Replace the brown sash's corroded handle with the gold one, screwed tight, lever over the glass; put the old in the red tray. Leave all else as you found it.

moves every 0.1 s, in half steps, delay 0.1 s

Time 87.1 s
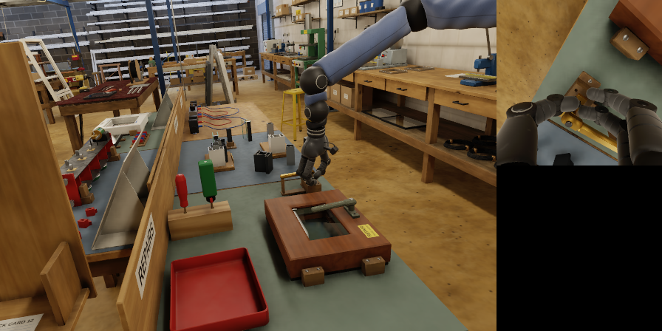C520 R549623540498598518424510436006t500487659i515521666m485510660e641491559

Rt500495500i500502498m500506500
Ri500497497
Ri500495497
Ri500495497
R502496496
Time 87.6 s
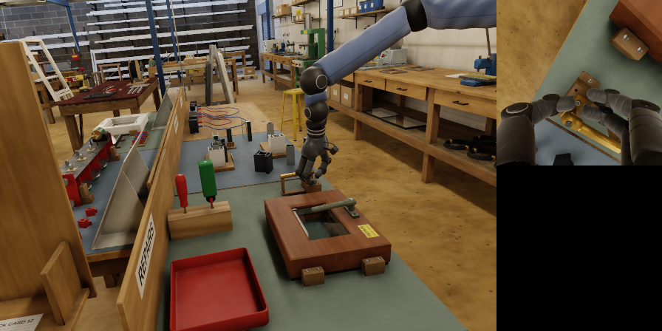C520 R549623540498598518424510436013t500482659i515520662m485516660e641491559

hold
R502498496i500499499
R502498496
hold
Ri500499500
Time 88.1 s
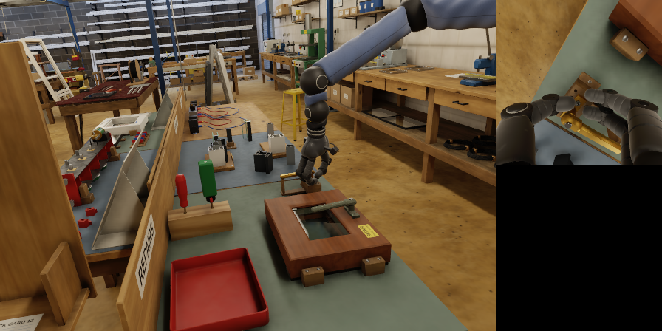C520 R549624540498598517424510436012t500482659i515517660m485517660e641491559

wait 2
R502482496t500491500i500508500m500509500
R502468492t500489500i500511500m500511500
R502450488
R504438482
R507436462498490498500
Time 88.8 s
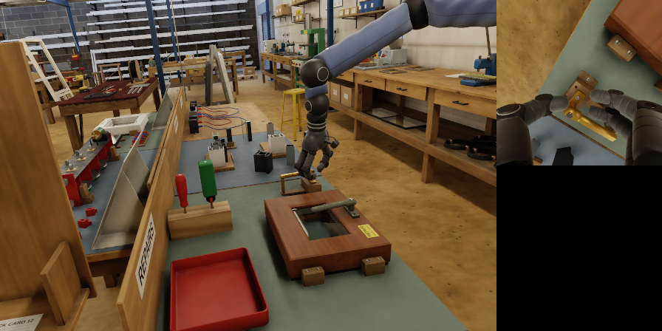C520 R549614538497598517424509436033t500472659i515527660m485527660e644488560

R510442436496478494500e498476498
R514460412494466492500e484478494
R517478394494458492500e472488491
R517486390494454492500e468492491
R519486389492454492500e466494489
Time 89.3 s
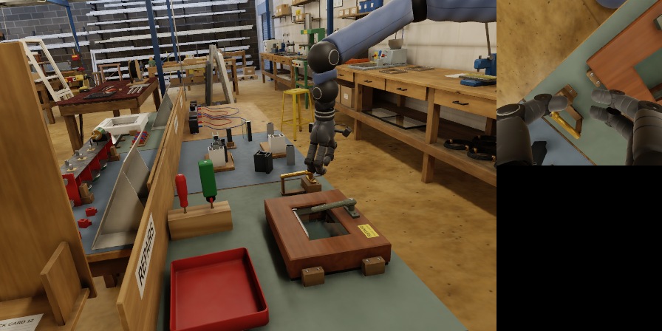C520 R553605514498599512449510414034t500471659i515528660m485527660e639483558

R519486389490454492500e466494489
R519486387490454494500e466494489
R519486387490454496500e462494485
R517486390490454496500e458494483
R515488400492458496500e456496483
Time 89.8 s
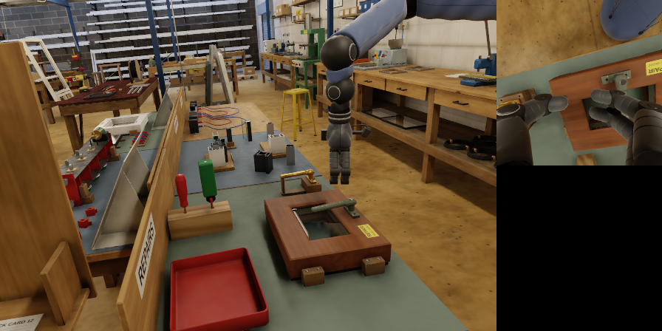C520 R558602484499600504491504400034t500471659i515528660m485528660e627480554

R514490412492464496500e462496485
R512492434494474498500
R509494458496484498500
R503494478496492500500
hold
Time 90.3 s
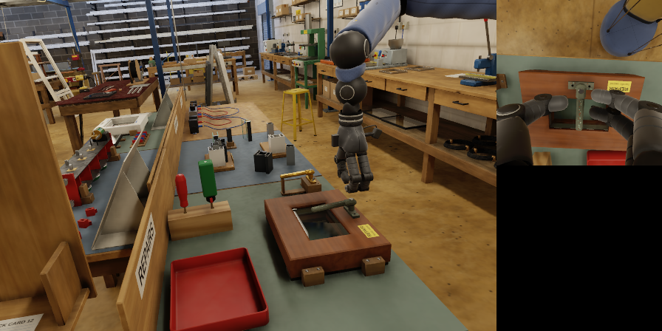C520 R560600468500600500513500401034t500471659i515528660m485528660e619479550

hold
hold
hold
hold
R502516498
R500534498502498500500
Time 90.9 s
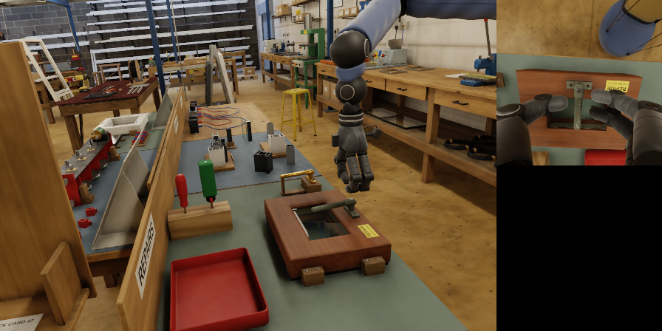C520 R560602468500600500513500401034t500471659i515528660m485528660e619480550

R500546498
R500546498500498500500e492524498
R502540496
R502528498
R502514498
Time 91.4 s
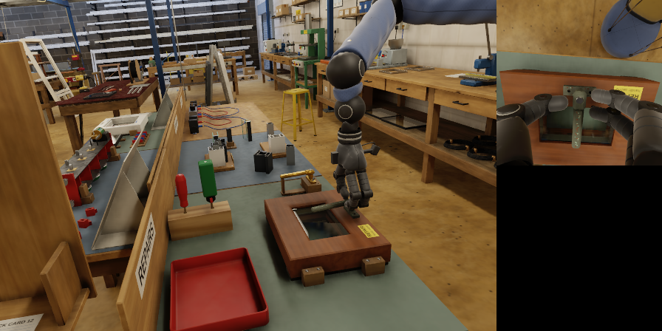C520 R560614469501600500515500401034t500471659i515528660m485528660e616486549

hold
hold
Rt500507500i500496500m500496500
Rt500508500i500495500m500495500
Rt500506500i500495500m500495500
Ri500495500m500495500
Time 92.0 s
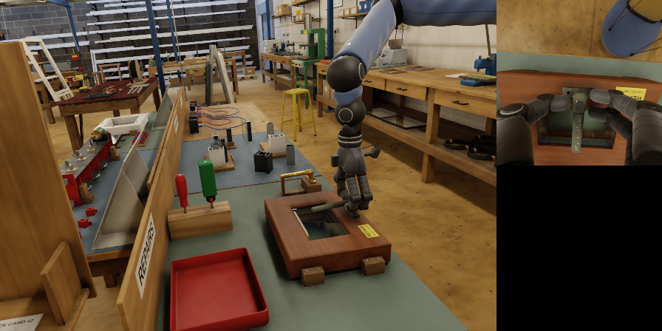C520 R560614468500600500515500401024t500477659i515524660m485524660e616486549

Rt500501500i500495500m500495500
R502498496t500502500i500495500m500495500
Rt500501498i500497498m500498498
Rt500508495i500492496m500493496
Rt500515491i500487493m500487493
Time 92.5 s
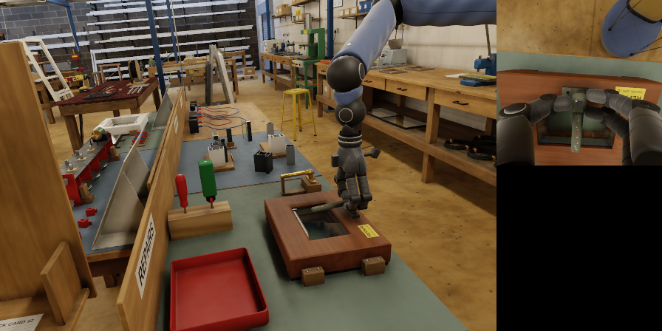C520 R560614468500600500515500401019t500478658i515520660m485520660e616486549

Rt500516490i500486493m500486493
Rt500517490i500485492m500485493
Rt500517491i500485493
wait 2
R502478498
R502460498
R502446498
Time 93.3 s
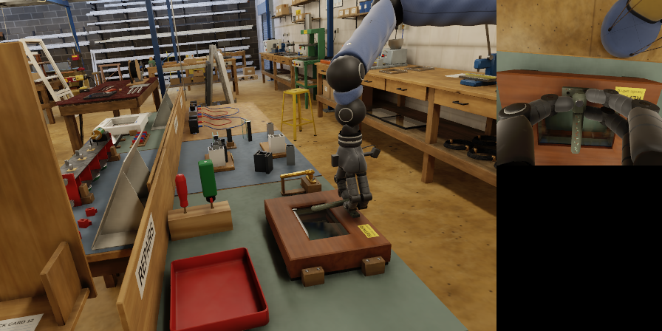C520 R560612468500600500515500401016t500480657i515519659m485519659e617484550

R500440498
R490430492502496502500e506462498
R474430485502488504500e490456486
R439454470506470508500
R409484456508456512500
